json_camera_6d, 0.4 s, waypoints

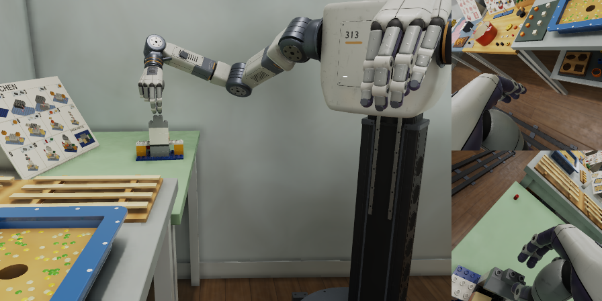R -226 -139 1339, 1 97 24, 3 24 -97, 28, tips 15 25 124, 24 68 126, 6 68 125, -10 41 61, -22 40 56. L 205 -73 505, 1 96 27, 64 -21 74, 96, tips 15 12 123, 21 -106 124, 4 -106 125, -13 -107 122, -28 -104 102. Base. Camera 1150, -1 -96 -26
{"right": {"position": [-0.226, -0.139, 1.339], "rotation": [0.999, -0.019, 0.027, 0.030, 0.235, -0.971], "gripper": 0.028, "thumb": [0.015, 0.025, 0.124], "index": [0.024, 0.068, 0.126], "middle": [0.006, 0.068, 0.125], "ring": [-0.010, 0.041, 0.061], "little": [-0.022, 0.040, 0.056]}, "left": {"position": [0.205, -0.073, 0.505], "rotation": [-0.771, -0.162, 0.615, 0.636, -0.211, 0.742], "gripper": 0.096, "thumb": [0.015, 0.012, 0.123], "index": [0.021, -0.106, 0.124], "middle": [0.004, -0.106, 0.125], "ring": [-0.013, -0.107, 0.122], "little": [-0.028, -0.104, 0.102]}, "base": [0.000, 0.000, 0.000]}

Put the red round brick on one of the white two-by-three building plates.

{"right": {"position": [-0.226, -0.191, 1.324], "rotation": [0.999, -0.021, 0.027, 0.031, 0.236, -0.971], "gripper": 0.028, "thumb": [0.015, 0.025, 0.124], "index": [0.024, 0.068, 0.126], "middle": [0.006, 0.069, 0.125], "ring": [-0.010, 0.041, 0.064], "little": [-0.022, 0.040, 0.058]}, "left": {"position": [0.205, -0.073, 0.505], "rotation": [-0.771, -0.162, 0.615, 0.636, -0.211, 0.742], "gripper": 0.096, "thumb": [0.015, 0.012, 0.123], "index": [0.021, -0.106, 0.124], "middle": [0.004, -0.106, 0.125], "ring": [-0.013, -0.107, 0.122], "little": [-0.028, -0.104, 0.102]}, "base": [0.000, 0.000, 0.000]}
